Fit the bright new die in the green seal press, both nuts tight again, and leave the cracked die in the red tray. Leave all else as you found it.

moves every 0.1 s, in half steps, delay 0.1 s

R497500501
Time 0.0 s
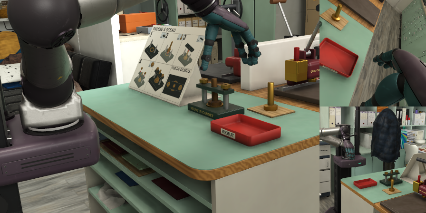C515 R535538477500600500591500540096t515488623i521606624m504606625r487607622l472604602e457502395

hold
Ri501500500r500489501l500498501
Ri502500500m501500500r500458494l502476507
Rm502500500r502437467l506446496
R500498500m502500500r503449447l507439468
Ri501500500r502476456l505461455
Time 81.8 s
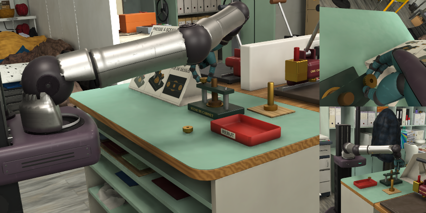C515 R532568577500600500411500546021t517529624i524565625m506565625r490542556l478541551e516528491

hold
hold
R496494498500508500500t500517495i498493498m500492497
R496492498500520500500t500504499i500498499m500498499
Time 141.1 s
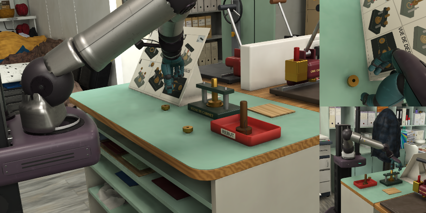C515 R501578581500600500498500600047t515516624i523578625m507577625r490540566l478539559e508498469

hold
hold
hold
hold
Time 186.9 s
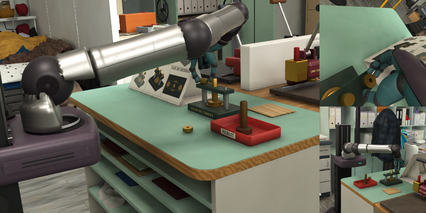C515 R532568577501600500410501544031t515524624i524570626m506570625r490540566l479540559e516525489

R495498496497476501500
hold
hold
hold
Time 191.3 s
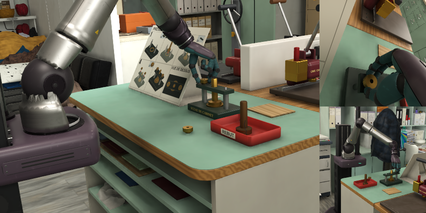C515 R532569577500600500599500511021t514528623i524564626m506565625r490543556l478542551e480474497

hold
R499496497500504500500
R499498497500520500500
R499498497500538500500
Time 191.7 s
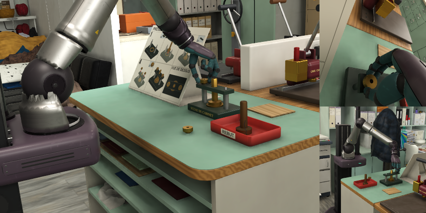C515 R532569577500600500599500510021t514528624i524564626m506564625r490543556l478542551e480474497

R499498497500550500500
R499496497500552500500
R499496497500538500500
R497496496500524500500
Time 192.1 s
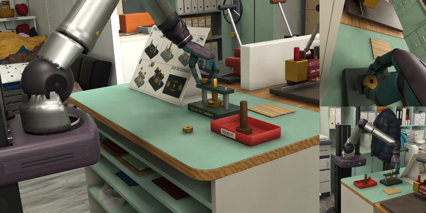C515 R532569577500600500599500486021t514528624i524564626m506565625r490543556l478542551e479476502

hold
hold
hold
hold
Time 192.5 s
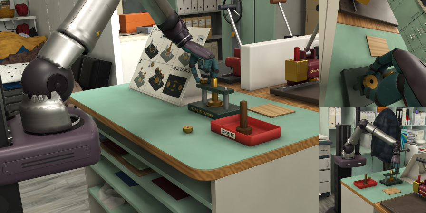C515 R532569577500600500598500480021t513528624i524563626m506565625r490543556l478542551e479477504

R497498496500526500500e509516518
R497498496500546500500t509525491
R497498496500548500500
hold
hold
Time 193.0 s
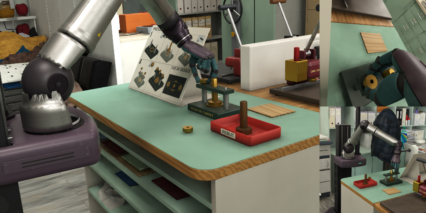C515 R532569577500600500593500464021t513528624i524563625m506565625r490543556l478542551e480479508

hold
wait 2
Rt505513497i498493498m500493498
R498496495t500499500i500499500m500499500
Rt500498500i500502500m500502500
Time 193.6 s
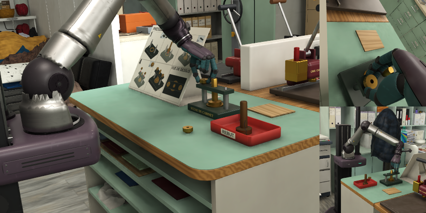C515 R532569577500600500591500459021t513528624i524563626m506565625r490543556l478542551e480480509

Rt500496500i500504500m500504500
R499498497t501493500i499509500m500508500r500499502l500499501
Rt502493500i499509499m500506500r500497503l501498505
Rt502496501i499506500r500498506l500498503
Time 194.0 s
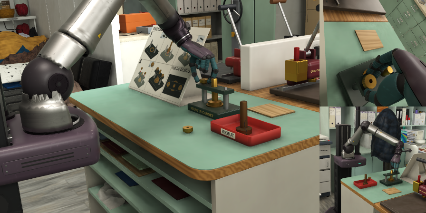C515 R532568577500600500591500458031t513524624i524569626m506570625r490542556l478542551e480480509

Ri500501500r500499504l501498505
Ri500499500r500500503l500500503
R499494497t500501500r500500502
R499482497r500500502l500500502
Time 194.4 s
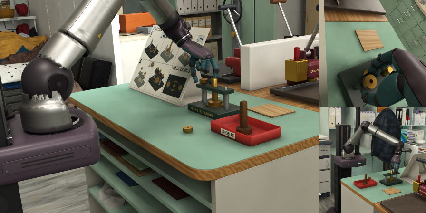C515 R532569577500600500591500458039t515519625i524574626m506573625r490540562l478540557e480480509

R498460495500498500500r500500502
R493444479500488500500r500500502
R484438452500470500500r500500502l501500501
R474448416500446500500
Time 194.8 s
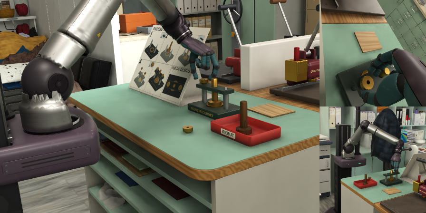C515 R532564577500600500591500459038t515520625i524573625m506573625r490540564l478540559e479478507

R462466381500424500500
R454488357500408500500
R447508345500400500500l500499500e394420343
R448524347500404500500
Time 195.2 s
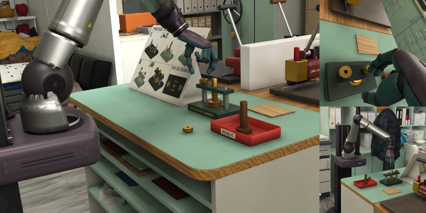C515 R528558562500600500600500492038t515520625i524573625m506573625r490540566l479540559e470465489

R452536363500412500500
R455542378499420502500
R461550389500428500500
R467560395500432500500
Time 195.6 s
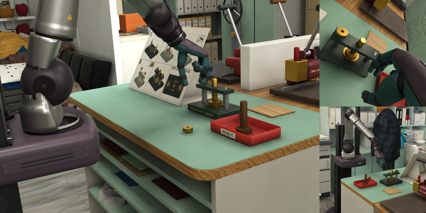C515 R520563540499600499592501539038t515520624i524573625m506573625r490540566l479539559e455457470

R471570401503436499500e532516411
R475584414503444499500e565528414
R481588430503456499500
R485580453501470498500
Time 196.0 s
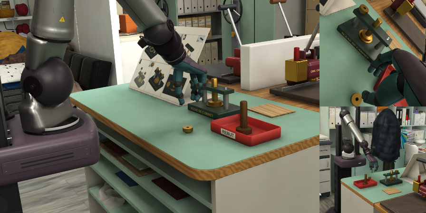C515 R515573525499600499573501568038t515520624i524573625m506573625r490540566l479539559e456458459

R491564473
R495540488
hold
R497506496500498500500
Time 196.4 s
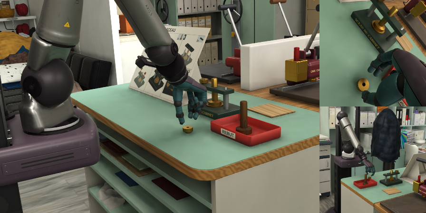C515 R513584520500600500564500577038t515520624i524573625m506573625r490540566l479539559e465461456

hold
hold
hold
hold
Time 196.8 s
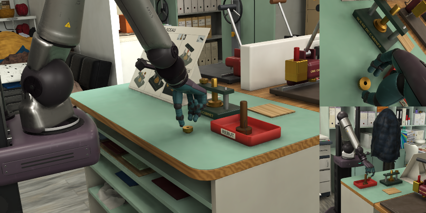C515 R513585519500600500563500578038t515520624i524573625m506573625r490540566l479539559e466462456

hold
hold
R500502500
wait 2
R498500499
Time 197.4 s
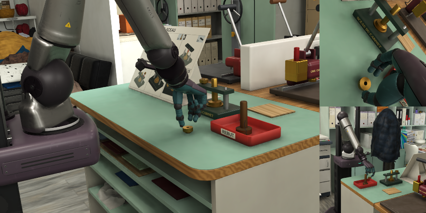C515 R513585520500600500563500578038t515520624i524573625m506573625r490540566l479539559e466462456

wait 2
R498502499
R498514499
R498526499
R497534501
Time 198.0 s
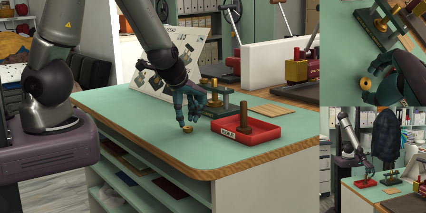C515 R513586520500600500563500578038t515520624i524573625m506573625r490540566l479539559e467462457

R498532499
hold
R499510497
hold
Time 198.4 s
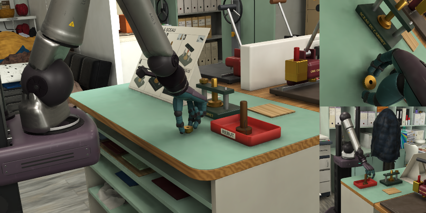C515 R513591520500600500563500578038t515520624i524573625m506573625r490540566l479539559e470463463

hold
hold
Rt500505500i500495500m500495500
hold
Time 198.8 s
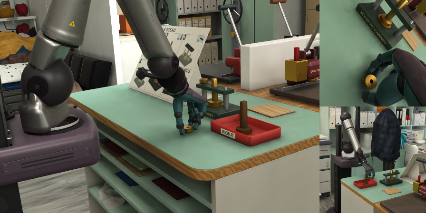C515 R513591520500600500563500578038t515520624i524573625m506573625r490540566l479539559e470463463

Rt500505500i500495500m500495500
Rt500505500i500495500m500495500
Rt500505500i500495500m500495500
Rt500500499i500495500m500495500
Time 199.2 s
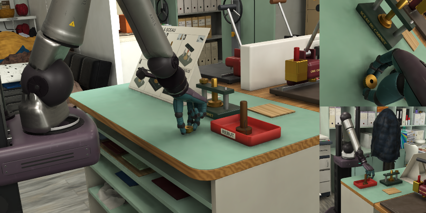C515 R513591520500600500563500578026t515526625i524567626m506567625r490540566l479539559e470463463

Rt500504499i500498499m500498499
Rt501512497i499496499m500496498r500501498l500501498
Rt502521495i499494498m500494497r500500497l501500497
Ri499492498m500492497l501500497
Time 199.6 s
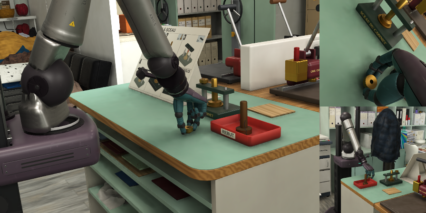C515 R513591520500600500563500578024t515527624i524566625m506566625r490540564l479539558e470463463

Rt502519494i499490497m500491496r500500497l501501497
Ri498490497m499490496r500500497l501500498
Rl500500498
Rr500500497l500500498
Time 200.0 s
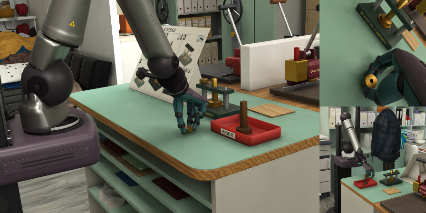C515 R513591520500600500563500578022t516528624i524566625m506565625r490540561l479539555e470463463

hold
Rt500518495r500501497l500501498
R498494499
R499476502500498500500
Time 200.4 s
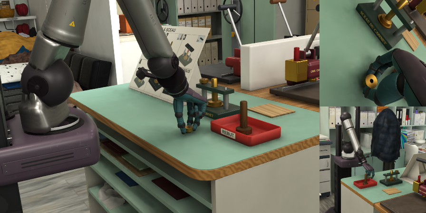C515 R513591520500600500563500578022t516528624i524566625m505565625r491540558l479540553e470463463

R501456503500494500500m501492497r499501499l500501499
R511442510498486499500
R521434517498476499500
R528432525501468498500r500502499l500501499e538558363
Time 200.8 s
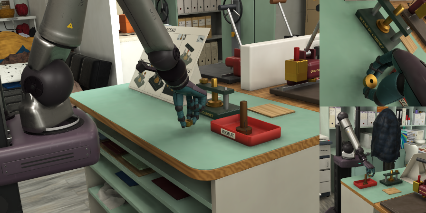C515 R513585521499600499560501580023t515528624i524565625m506565625r490541557l478541552e468463456

R538430532501458498500e558582364
R552426548503440499500e590610381
R567424564502420501500e624644407
R578430576502406501500e647666450
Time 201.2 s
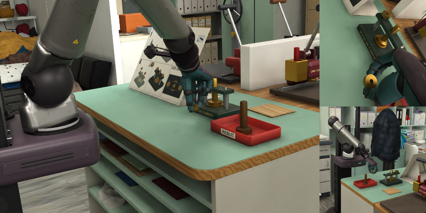C515 R520575526501600499539501592023t515528624i524565625m506565625r490543556l478542551e476473436

R581440580502398501500e653670502
R583452581502396501500e645658554
R581464580500396500500e631640600
R579476579500400500500
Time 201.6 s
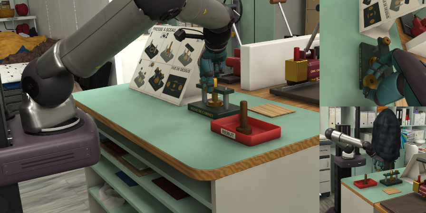C515 R533566538501600499488501599023t515528624i524565625m506565625r490543556l478542551e498497432

R573488574500406500500
R557502561499424502500
R539510544499444502500
R522510524500468500500
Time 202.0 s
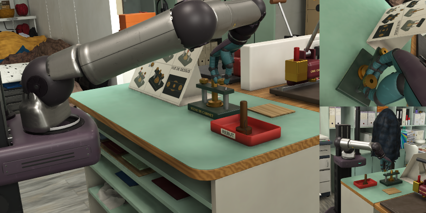C515 R544564550500600500444500583023t515528624i524565625m506565625r490543556l478542551e513513452

R511506510500484500500
hold
hold
hold
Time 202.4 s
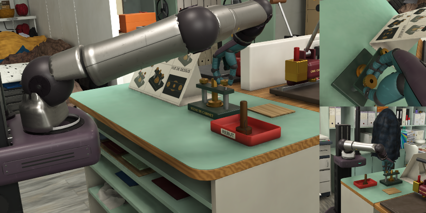C515 R546566552500600500436500576023t515528624i524565625m506565625r490543556l478542551e516517461

hold
R498500499
R499502497498500499500
R499504497
R499506497
R498508499500500500500
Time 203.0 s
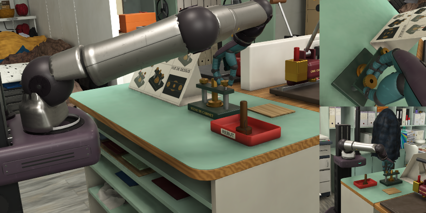C515 R546566552500600499435501576023t515528624i524565625m506565625r490543556l478542551e516517461

R498508499503502499500
R498506499503508499500
R499502497503522499500
R498498499501558498500e485476444
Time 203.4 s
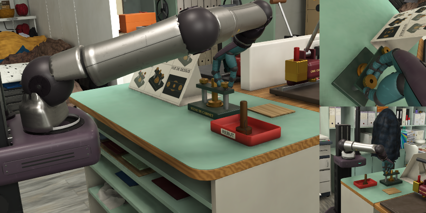C515 R546567552500600499436501577023t515528624i524565625m507565625r490543556l478542551e516518461

R498498499500596500500
R496498498500626500500
R496500498503640499500
R496500498503642499500
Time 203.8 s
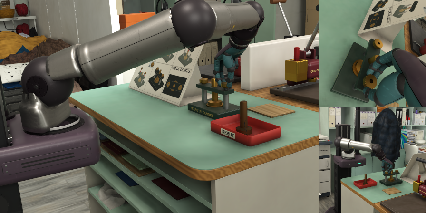C515 R546567552500600498471502596023t515528624i524565625m507565625r490543556l478542551e512511451

R496500500503638499500
R496502498503630499500e376322597
R498500499503622499500
R499500497503616499500
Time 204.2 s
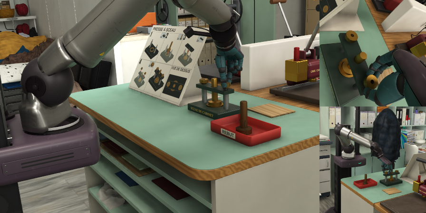C515 R546568552500600498542502591023t513528624i523564625m507566625r490543556l478542551e497484454

R499498497501614498500
R499498497501618498500t505519494i499493498m499490497e395442651
R499496497499624497500
R499496497500632496500
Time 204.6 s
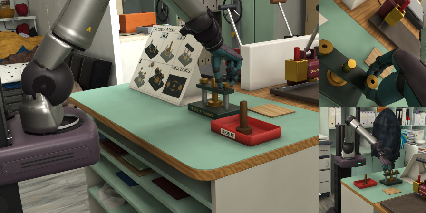C515 R546568552498600499586502550022t512528624i524564625m507566625r490543556l478542551e479468477

R499496497497640496500
R501498498497646496500e504540609
R498498499497650496500
R498498499499650497500
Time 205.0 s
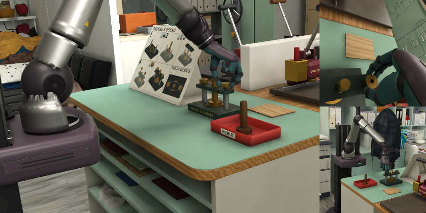C515 R546568552498600500598502482023t515528624i524565625m506566625r490543556l478542551e473468495

R498498499498650499500
R498498499497650501500
R497498501497648501500e561608579
R496498500497616501500
